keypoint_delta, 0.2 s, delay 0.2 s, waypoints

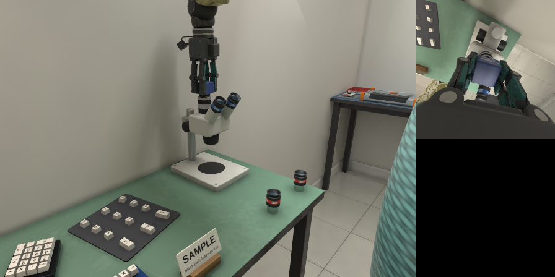R -15 166 905, 0 100 0, 59 0 81, 44. Camera 465, -1 35 94, 100 2 0

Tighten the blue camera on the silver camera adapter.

R498501500484500477516500522
